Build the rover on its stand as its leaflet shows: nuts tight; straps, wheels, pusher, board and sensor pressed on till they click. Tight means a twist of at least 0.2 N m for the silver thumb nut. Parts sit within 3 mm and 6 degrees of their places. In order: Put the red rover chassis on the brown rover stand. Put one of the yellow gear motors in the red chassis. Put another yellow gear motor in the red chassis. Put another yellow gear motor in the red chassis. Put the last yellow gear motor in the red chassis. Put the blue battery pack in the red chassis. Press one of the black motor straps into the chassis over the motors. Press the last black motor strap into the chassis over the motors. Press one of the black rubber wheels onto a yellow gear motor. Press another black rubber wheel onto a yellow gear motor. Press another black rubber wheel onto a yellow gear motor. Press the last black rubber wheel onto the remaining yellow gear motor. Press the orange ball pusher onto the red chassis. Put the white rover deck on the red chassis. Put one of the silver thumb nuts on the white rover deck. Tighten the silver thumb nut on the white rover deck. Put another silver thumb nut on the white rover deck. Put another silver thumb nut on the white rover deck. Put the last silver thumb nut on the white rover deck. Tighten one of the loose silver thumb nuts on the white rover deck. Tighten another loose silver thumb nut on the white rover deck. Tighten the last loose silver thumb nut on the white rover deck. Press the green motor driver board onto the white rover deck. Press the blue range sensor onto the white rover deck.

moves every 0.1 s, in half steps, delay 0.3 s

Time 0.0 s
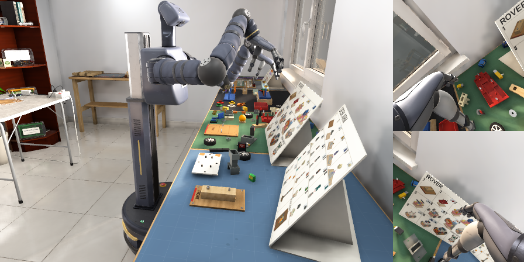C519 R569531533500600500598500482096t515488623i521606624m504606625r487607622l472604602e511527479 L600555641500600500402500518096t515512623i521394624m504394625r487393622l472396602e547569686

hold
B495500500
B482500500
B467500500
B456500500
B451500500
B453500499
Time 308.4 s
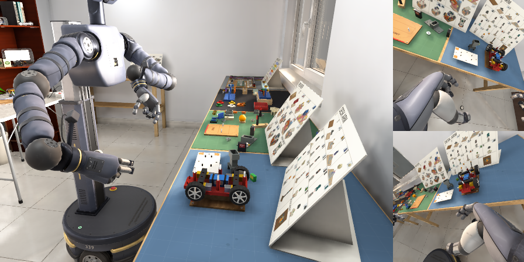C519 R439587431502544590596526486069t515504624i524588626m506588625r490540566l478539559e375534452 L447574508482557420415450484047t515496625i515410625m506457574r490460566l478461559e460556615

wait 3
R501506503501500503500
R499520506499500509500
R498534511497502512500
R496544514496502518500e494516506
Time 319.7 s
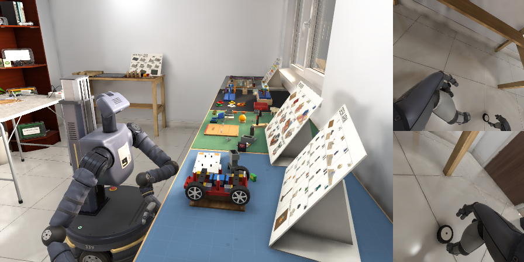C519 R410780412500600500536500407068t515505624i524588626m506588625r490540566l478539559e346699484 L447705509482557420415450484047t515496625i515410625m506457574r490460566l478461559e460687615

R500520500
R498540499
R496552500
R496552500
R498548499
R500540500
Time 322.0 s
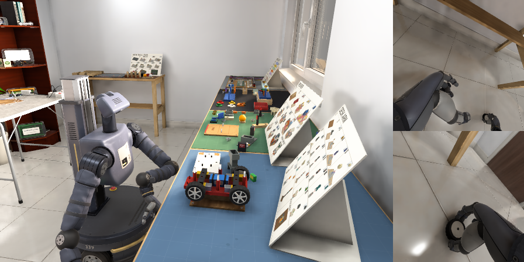C519 R409799411499600500535500406052t515511624i524578626m506579626r490540566l478539559e359706486 L447705509482557420415450484047t515496625i515410625m506457574r490460566l478461559e460687615

R500498500t503536490i498482496m500481494r500500497l501500497
R500482500i498481496r500500497
R500464500r500500497l500500498
R501452498r500500497l500500498
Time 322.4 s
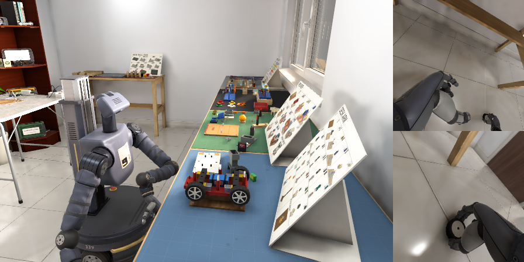C519 R409799411499600500535500406048t515515624i524577625m506579625r490540563l479539557e359706486 L447705509482557420415450484047t515496625i515410625m506457574r490460566l478461559e460687615

R500450500
R500452500r500501497l500501498
R500460500
R500476500
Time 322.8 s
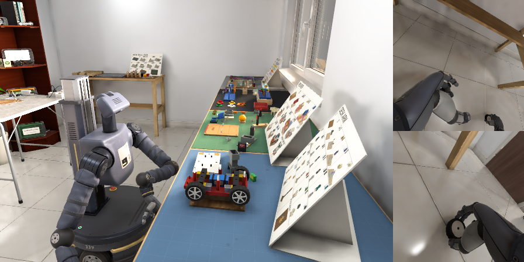C519 R409790411499600500535500406048t515515625i524577625m506578625r491540559l479539554e352703485 L447705509482557420415450484047t515496625i515410625m506457574r490460566l478461559e460687615

Rr499501499l500501499
hold
hold
Rr500501499l500501499
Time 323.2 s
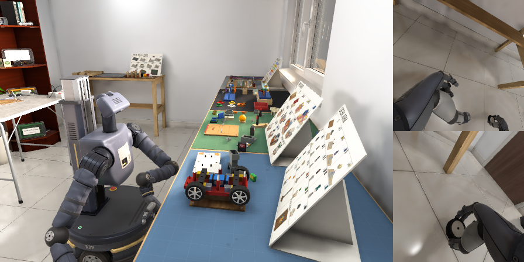C519 R409784411499600500535500406048t515515625i524577625m506578625r491541557l479540552e349701485 L447705509482557420415450484047t515496625i515410625m506457574r490460566l478461559e460687615

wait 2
Lt500501500i500499500m500500501
Lt500504500i502495501m499499512
Lt500510500i505490500m498490532
Lt500513499i506490500m499462546
Lt500512498i506490498m501441537
Lm502455518
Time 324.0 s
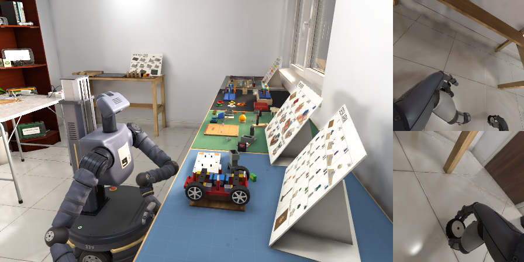C519 R409784411499600500535500406048t515515625i524577625m506578625r490542556l478542551e349701485 L447705509482557420415450484052t515498625i516406626m506457582r490460566l478461559e460687615

Lm501475502
Lm500489499
hold
hold
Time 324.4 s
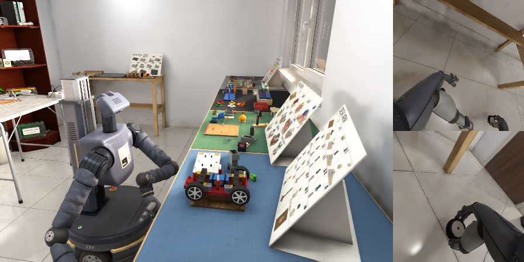C519 R409784411499600500535500406048t515515625i524577625m506578625r490542556l478542551e349701485 L447705509482557420415450484096t515512623i523395624m506402626r490460566l478461559e460687615

R507482511506504506500 L498504522501502498500t500490501i500509501m500507500
R517464527512508512500e497488486 L498508546499504497500i500515501m500513500
R526446537517512518500 L498510564499506497500t500491501i500508501m500513500
R530438547524514522500 L497512573500508496500t500493500i500506500m500506500e516506573
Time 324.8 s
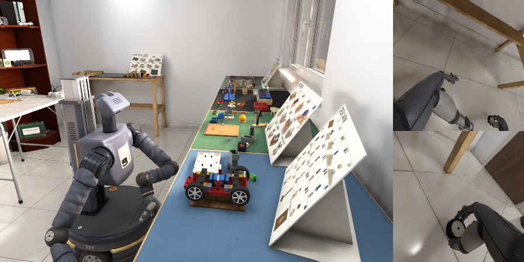C519 R409784412499600501534501406048t515515625i524577625m506578625r490542556l478542551e349701485 L447705509482557420415450484096t515512623i523395624m506394625r490460566l478461559e460687615

R531434552528516524500 L498514576501510494500t500496500m500501500e515502579
R531434552528516524500 L499514574500508496500t500490501i500507500m500503500r500500499l501500499e510500579
R531434552528516524500 L498512564499506497500t500498500i500501500m500502500r500500501l501500500e505500571
R532436555529516522500 L497510550499506497500
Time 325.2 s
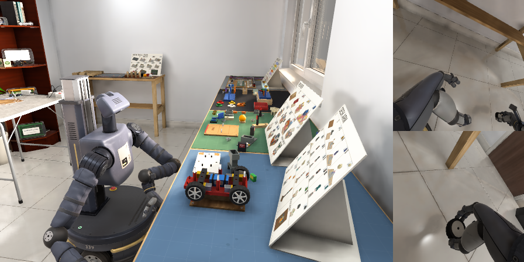C519 R415770423484597518522522405048t515515625i524577625m506578625r490542556l478542551e351698480 L446708526479558421412454489076t515499624i523409625m506407625r490460566l478461559e463689632

R530440558530516521500 L498506527r500500501
R529442560532516520500 L499502509
R529444560532516520500
R530446563532516517500e547484473
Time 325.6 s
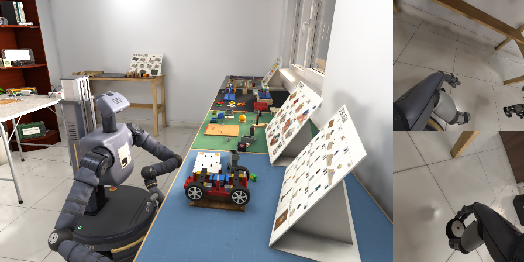C519 R421756436473588540505543410048t515515625i524577625m506578625r490542556l478542551e360697474 L446710537478558422411456493072t515496624i523410625m506409625r490460566l479461559e464689644

R527448566532516517500e538468465
R525450567533516515500e532456459
R525454570534516514500e524444454
R523456570536518515500e523444455 L500500500
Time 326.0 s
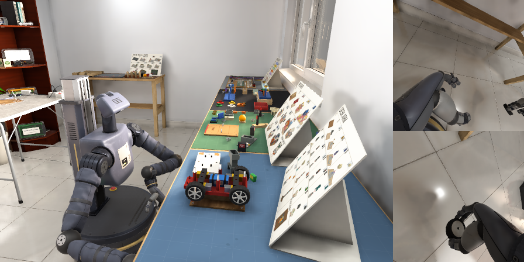C519 R426746448469574560490560420048t515515625i524577625m506578625r490542556l478542551e368696471 L446710537477558422411455493072t515497624i523410625m506409625r490460566l479461559e464689644

R521456574536518515500e523454467
R521460576535518512500e520468479
R522462579534518509500e516482489
R523466582535518508500e514486492
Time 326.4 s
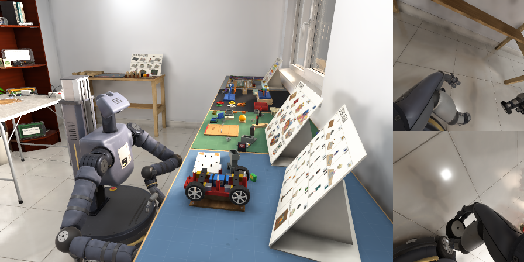C519 R431735465470554579474575439048t515515625i524577625m506578625r490542556l478542551e374685462 L446710537477558422411455493072t515497624i523410625m506409625r490460566l479461559e464689644

R521470584535516508500e510484492
R520472583534516507500e506480490
R517474583534516507500e505480489
R516476585532516505500e502484492
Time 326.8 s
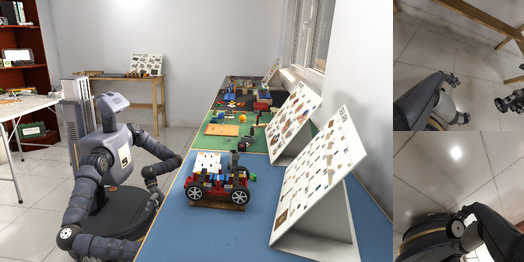C519 R437725485479527594461586466048t515515625i524577625m506578625r490542556l478542551e378679458 L446710537477558422411456493072t515497624i523410625m506409625r490460566l479461559e464689644

R516478585533518504500e499502502
R516480585532518501500e494520510
R518482586532516501500
R516480585531516503500
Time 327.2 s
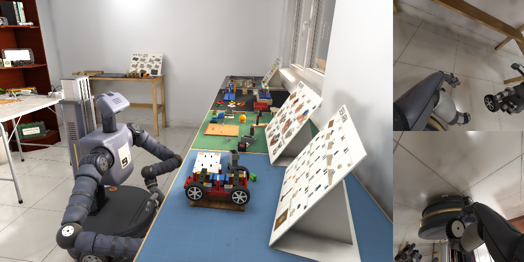C519 R441719504489503599455589492048t515515625i524577625m506578625r490542556l478542551e378677457 L446710537477558422411456493072t515497624i523410625m506409625r490460566l479461559e464689644

R513484571528514501500
R510488556522510499500
R506492532
hold
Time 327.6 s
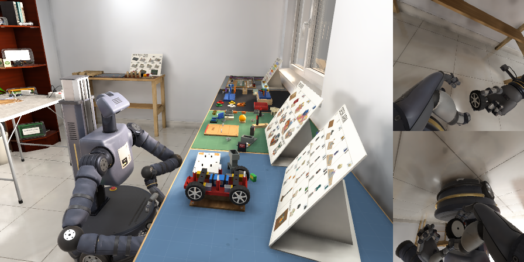C519 R444715520499483599454588515048t515515625i524577625m506578625r490542556l478542551e377682460 L446710537477558422411455493072t515497624i523410625m506409625r490460566l479461559e464689644

R500500500500502500500
hold
hold
hold
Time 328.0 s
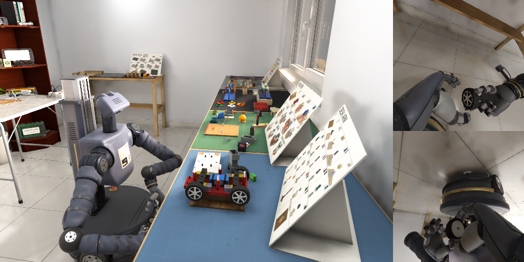C519 R445713525502476597455586522048t515515625i524577625m506578625r490542556l478542551e377686462 L446710537477558422411456493072t515497624i523410625m506409625r490460566l479461559e464689644

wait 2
L497502489
L496504476
L497506475501500498500
L499506478
L500504481
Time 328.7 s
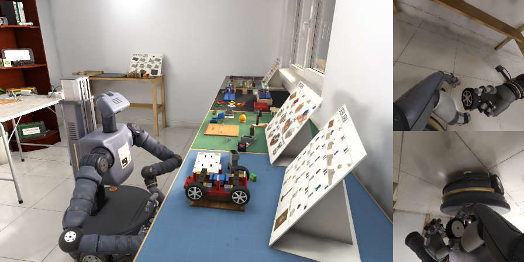C519 R445713525503476597455586523048t515515625i524577625m506578625r490542556l478542551e376686462 L446710535477558422411455493072t515497624i523410625m506409625r490460566l479461559e463690642

L500504481e502498482
L500502488
hold
hold
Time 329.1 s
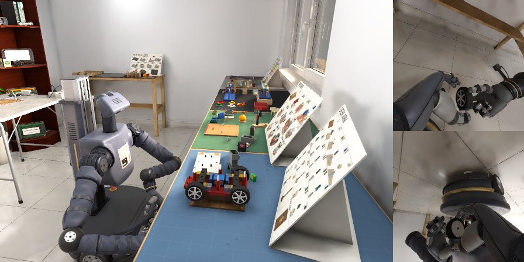C519 R445713525503476597455586523048t515515625i524577625m506578625r490542556l478542551e376686462 L445711531478558422410456493072t515497624i523410625m506409625r490460566l479461559e463691638

Lt500494500i500505500m500504500
Lt500493500i500506500m500505500
Li500506500m500505500
Lt500495500i500506500m500505500
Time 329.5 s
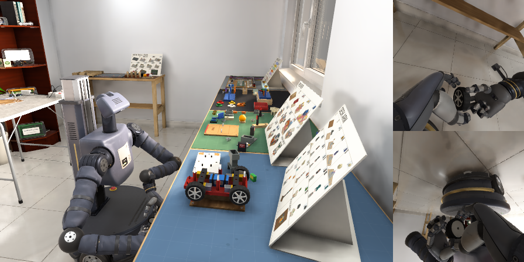C519 R445713525503476597455586523048t515515625i524577625m506578625r490542556l478542551e376686462 L445712529478558422410456493072t515497624i523410625m506409625r490460566l479461559e463690637

Lt500495500i500505500m500505500
Li501505500m500505500
Lt500501500i501505500m500505500
Li500505500m500505500
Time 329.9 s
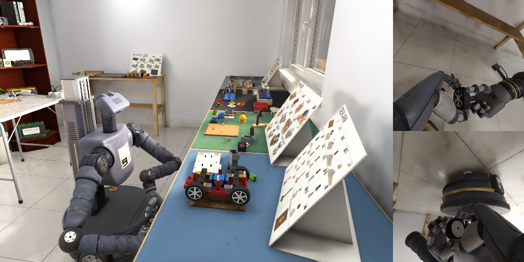C519 R445713525503476597455586523048t515515625i524577625m506578625r490542556l478542551e376686462 L445712529478558422410456493056t515489624i523419625m506417625r490460566l479461559e463690637

Lt500499500i499500500m501500500
L498500499t501485499i499504500m500504499r500499498l500500499
Lt502472496i499510499m500510498r500500497l500500497
Lt503464492i499517497m499516496r500500497
Lt502466492r500500497
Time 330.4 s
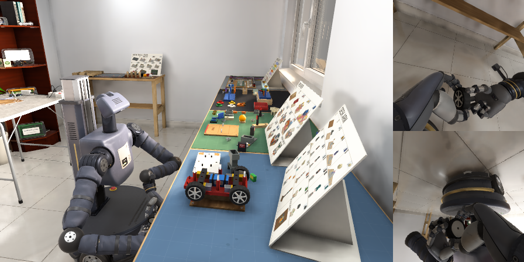C519 R445713525503476597455586523048t515515625i524577625m506578625r490542556l478542551e376686462 L445712529478558422410456493053t515489624i523421625m506420625r490460566l479461559e463690637

Lt502465491i498520496m500518495r500500497l501500498
Li498519496r500500497l501499498
Rt504535490m499481495r500501500 Lr500500497l500500498
Lr500500497l500500498
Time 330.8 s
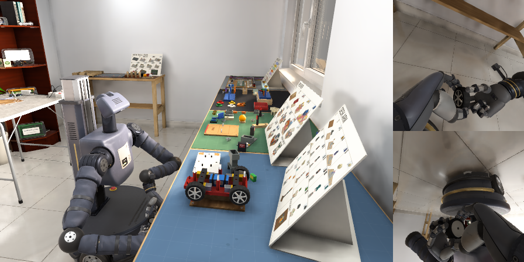C519 R445713525503476597455586523048t515515625i524577625m506578625r490542556l478542551e376686462 L445712529478558422410456493049t515486624i524422625m506421625r490460562l479460556e463690637

Rt503527494i498486498m500486497
Rt501509499i499495499m501495499r500499500 Lr500499498l500499498
Rt500499500i500501500m501501500
Rt500498500i500502500m500502500
Rt500497500i500503500m500503500 Lr499499499l500499499
Rt500496500i500504500m500504500
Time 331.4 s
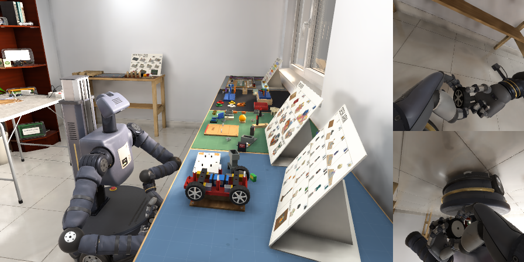C519 R445713525503476597455587523049t515514625i524578625m506579626r490543556l478542551e376686462 L445712529478558422410456493049t515486625i524422625m506421625r491460558l479460553e463690637

Rt500489500i500512500m500511500r500499504l500498504
Rt500489500m500511500l500499503 Lr500499499l500500499
Rt500493500m500506500r500499507l501498506
Rr500499505l501500503
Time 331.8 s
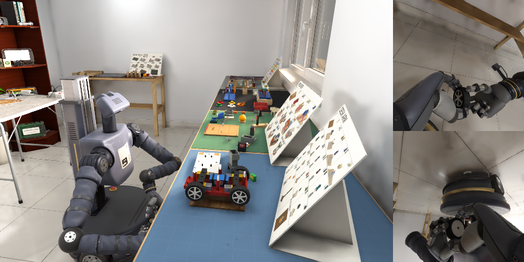C519 R445713525503476597455586523058t515510625i524583625m506584626r490542556l478542551e376686462 L445712529478558422410456493049t515486625i524422625m506421625r490459557l478458552e463690637

Rr500499505l500500503
Rr500500502l500500502
R500500496r500500502
R499506478
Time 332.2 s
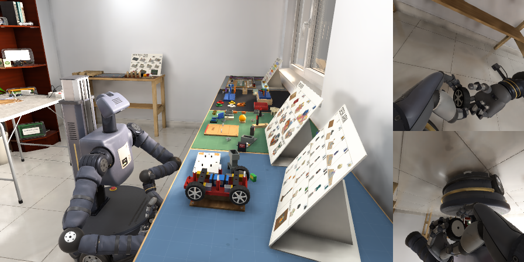C519 R445713525503476597455586523076t515501625i524592625m506592626r490540564l479540557e376686462 L445712529478558422410456493049t515486625i524422625m506421625r490458556l478458551e463690637

R498510457500498500500l500500501
R495510443496494500500
R494504438487490499500
R492496444479484499500l501499501
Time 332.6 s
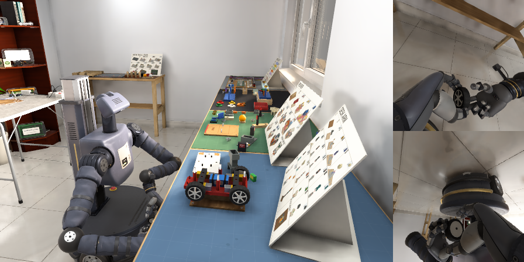C519 R445714522503476597455586523076t515501625i524592625m506592626r490540566l478540558e376685462 L445712529478558422410456493049t515486625i524422625m506421625r490458556l478458551e463690637

R492490453475478499500
R490486459472476497500
R490484466472476497500e523456479
R489484468473476495500e522446476
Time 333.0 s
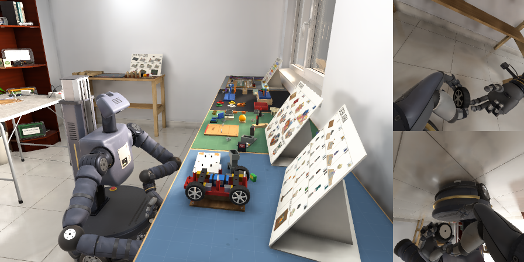C519 R443715508491490599454589505076t515501625i524592625m506592626r490540566l479539560e380680459 L445712529478558422410456493049t515486625i524422625m506421625r490458556l478458551e463690637

R489484468474474493500e516454482
R489486468472476492500e514458485
R489486468473476490500e507464488
R489484468474476489500e502468489 Lt504464490r500499499
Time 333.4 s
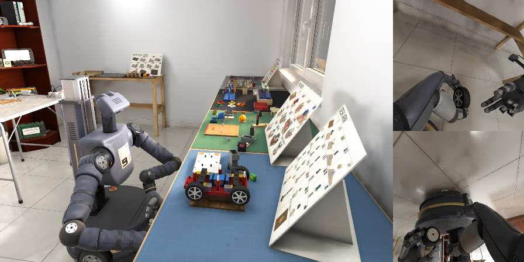C519 R440712501475509596458589481076t515501625i524592625m506592626r490540566l479539560e383672455 L445712529478558422410456493049t515486625i524422625m506421625r490458556l478458551e463690637

R488486469474476489500e502466489
R488486469475476487500e501468491
R488484469475476487500
R488486469476476485500
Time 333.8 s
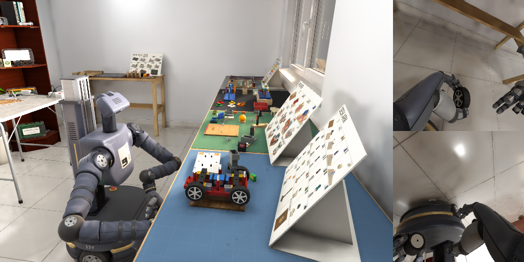C519 R437710493458532585472584454076t515501625i524592625m506592626r490540566l479539560e385662452 L445712529478558422410456493049t515486624i524422625m506421625r490457556l478458551e463690637

R488486469477476484500
R486486470478476482500
R486484470478476482500
R486486470478476482500
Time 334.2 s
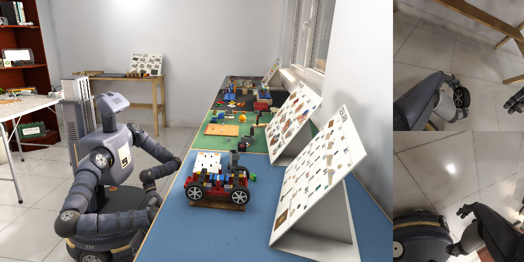C519 R434708486449550571489577438076t515501625i524592625m506592626r490540566l479539560e383658450 L445712529478558422410456493049t516486625i524422625m506421625r490457556l478458551e463690637

R487486471481476481500
R486486470482476480500
R486486470483476478500
R486486470484476476500
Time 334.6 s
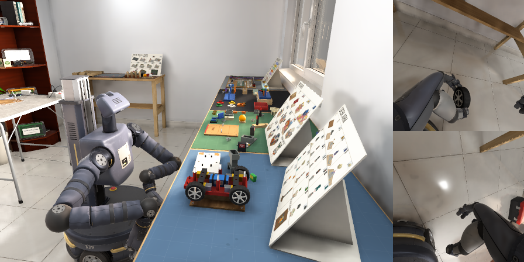C519 R430705478446569549515564425076t515501625i524592625m506592626r490540566l479539560e376648449 L445712529478558422410456493049t516486625i524422625m506421625r490457556l478458551e463690637

R484486469484476476500
R481488470486476477500
R483488471487476476500
R484486469488478474500
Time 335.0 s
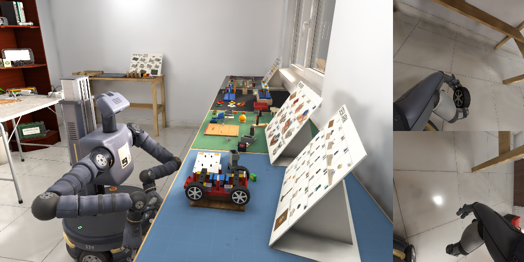C519 R427703470452583529539550422076t515501625i524592625m506592626r490540566l479539560e365633450 L445712529478558422410456493049t516486625i524422625m506421625r490457556l478458551e463690637

R482486468488478474500
R482488468491476473500
R482488468493476472500
R482488468493476472500
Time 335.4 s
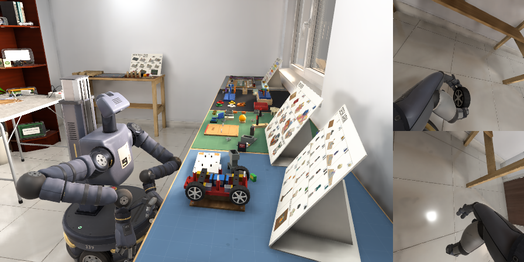C519 R425701464463592515558535426076t515501625i524592625m506592626r490540566l479539560e356620454 L445712529478558422410456493049t516486625i524422625m506421625r490457556l478458551e463690637

R482488468493476472500
R482488468494478471500
R484490469496480472500
R487492476498482480500
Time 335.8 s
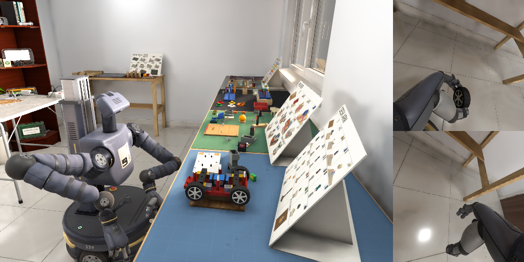C519 R421698455483598503578515439076t515501625i524592625m506592626r490540566l479539560e340605466 L445712529478558422410456493049t516486625i524422625m506421625r490457556l478458551e463690637

R490494482499488486500
R495496492500494493500
R499498497e492506502
Re494508499 Lt502465490
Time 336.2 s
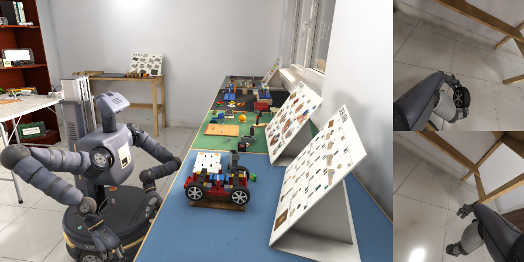C519 R418697450499600500586501450076t515501625i524592625m506592626r490540566l479539560e334601473 L445712529478558422410456493049t516486625i524422625m506421625r490457556l478458551e463690637

hold
hold
hold
hold
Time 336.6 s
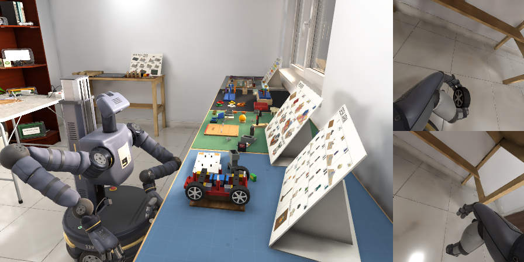C519 R418696449500600500587500451076t515501625i524592625m506592626r490540566l479539560e333602474 L445712529478558422410456493049t515486624i524422625m506421625r490457556l478458551e463690637

hold
R500498500 L500498500
R500492500e500492500 L500490500e500492500
R500482500e500482500 L500480500e500482500
R500472500e500472500 L500474500e500472500
R500466500e500466500 L500466500e500464500
R500458500e499458502 L500458500e500460500
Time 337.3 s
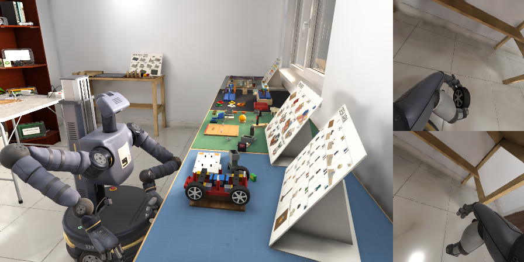C519 R418696449500600500587500450076t515501625i524592625m506592626r490540566l479539560e333601474 L445711529478558422410456493049t515486624i524422625m506421625r490457556l478458551e463690637

R500450500e501450506 L500450500e501458498
R500450500e503448507 L500450500e501458498
R500456500e501454503 L500456500e501458498
R500460500e500460500 L500460500e500460500
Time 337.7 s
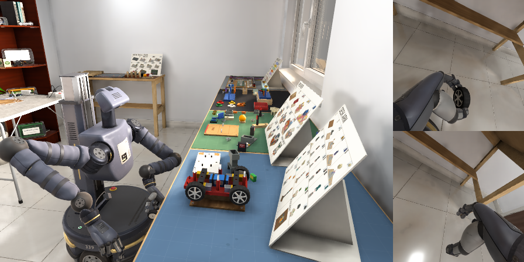C519 R418688449500600500587500450076t515501625i524592625m506592626r490540566l479539560e333593474 L445703529478558422410456493049t515486624i524422625m506421625r490457556l478458551e463682636

R500460500e500460500 L500460500e500460500
R500462500e498462499 L499462502e499460502
R500460500e498460499 L499460502e499460502
R500458500e500458500 L500458500e500458500
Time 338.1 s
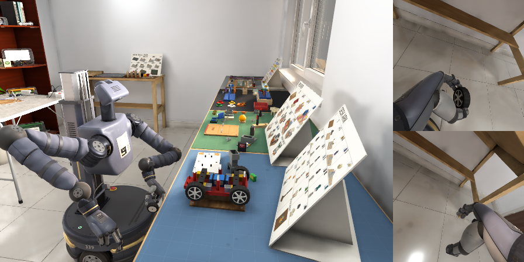C519 R418678449500600500587500450076t515501625i524592625m506592626r490540566l479539560e333583475 L445693529478558422410456493049t515486624i524422625m506421625r490457556l478458551e463673636

R500460500e500458500 L500460500e500458500
R500458500e500458500 L500460500e500460500
R500460500e500460500 L500460500e500460500
R499458502e499458502 L500458500e500460500
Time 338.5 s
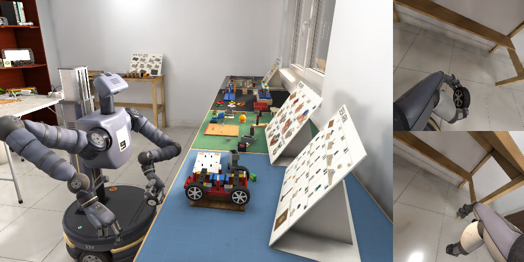C519 R418668449500600500587500450076t515501625i524592625m506592626r490540566l479539560e333572475 L445683529478558422410456493049t515486624i524422625m506421625r490457556l478458551e463662636

R499460502e500460500 L500460500e500460500
R500458500e500460500 L500458500e500460500
R500462500e498462499 L500460500e500460500
R500460500e500460500 L500460500e500460500
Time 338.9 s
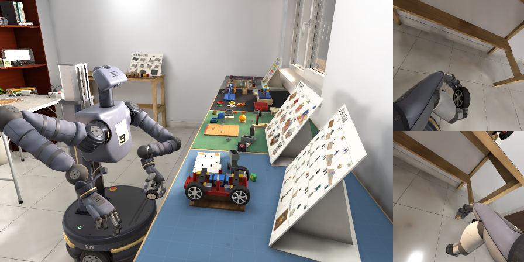C519 R418660449500600500587500450076t515501625i524592625m506592626r490540566l479539560e333565475 L445675529478558422410456493049t515486624i524422625m506421625r490457556l478458551e463655636

R500460500e500460500 L500460500e500460500
R500460500e500460500 L500460500e499460502
R500460500e500460500 L500460500e499458502
R500460500e500460500 L500460500e499458502
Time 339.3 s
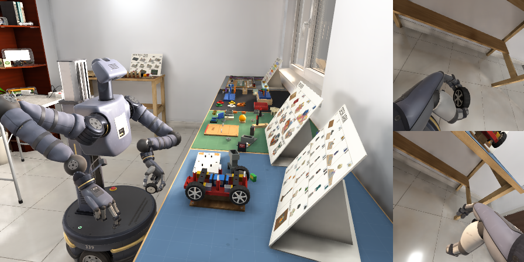C519 R418651449500600500587500450076t515501625i524592625m506592626r490540566l479539560e333556475 L445666529478558422410456493049t515486624i524422625m506421625r490457556l478458551e463646636

R500458500e500460500 L502460501e500458500
R500458500e500458500 L500458500e500460500
R500458500e500460500 L499458502e500460500
R500464500e499466497 L499464502e499460502
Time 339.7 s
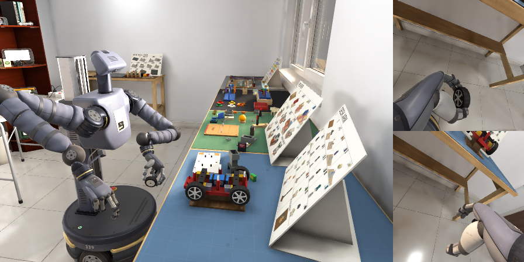C519 R418642449500600500587500450076t515501625i524592625m506592626r490540566l479539560e333547475 L445657529478558422410456493049t515486624i524422625m506421625r490457556l478458551e463637636

R500472500e497474493 L500474500e498464503
R500482500e499484494 L500482500e498476503
Re498492499 L500490500e499490502
Le500498500
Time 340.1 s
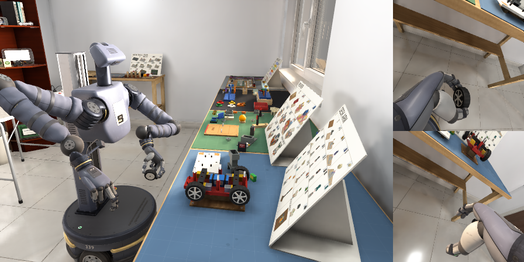C519 R418633449500600500587500450076t515501625i524592625m506592626r490540566l479539560e333539474 L445649529478558422410456493049t515486624i524422625m506421625r490457556l478458551e463628636

hold
hold
hold
R500494500 L500496500
